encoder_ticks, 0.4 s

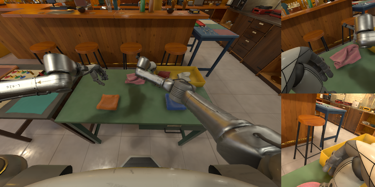R joints 65 10 -60 48 12 -77 121, 870 -78 877, 39 12 -91, 50 -86 10, 24, tips 15 31 134, 25 71 135, 7 72 135, -11 71 131. L joints 48 82 -55 139 48 -53 83, 559 222 1026, 2 -34 -94, -99 8 -5, 30, tips 15 -28 134, 24 -73 135, 6 -74 135, -11 -74 131. Torso joints 721. Base. Head 0 50. Camera 133 2 1415, 64 0 -77, 0 -100 0
2783,2163,1367,2592,2189,1167,3430,24,15,31,134,25,71,135,7,72,135,-11,71,131,2597,2978,1428,3627,2599,1445,2987,30,15,-28,134,24,-73,135,6,-74,135,-11,-74,131,721,0,0,2048,2047,2616

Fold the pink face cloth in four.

2786,2147,1365,2545,2195,1201,3438,25,15,30,134,25,70,135,7,71,135,-11,71,131,2597,2978,1428,3627,2599,1445,2987,29,15,-28,134,25,-74,135,6,-74,135,-11,-74,131,721,0,0,2048,2047,2616
